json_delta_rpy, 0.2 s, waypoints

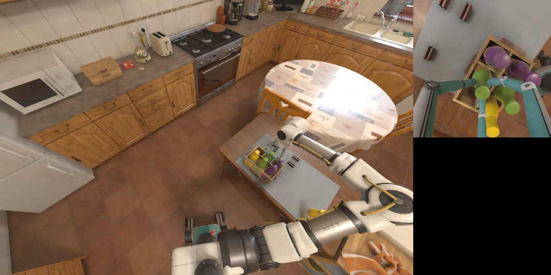R 480 -485 164, 0 2 -100, -57 82 2, 26, tips 0 -19 198, 15 9 198, -18 10 199. Base. Camera 139 -18 980, 54 -6 -84, -13 -99 -1

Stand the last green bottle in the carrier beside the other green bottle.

{"arm": {"position": {"x": -0.2, "y": 0.1, "z": 0.0}, "grip": 0.21, "thumb": {"thumb_x": 0.0, "thumb_y": -3.8, "thumb_z": 0.6}, "index": {"index_x": 6.7, "index_y": 3.6, "index_z": 1.0}, "middle": {"middle_x": -3.8, "middle_y": 1.7, "middle_z": 0.4}}, "base": {"forward": 0.2, "left": -0.1, "turn_left": 0.0}}
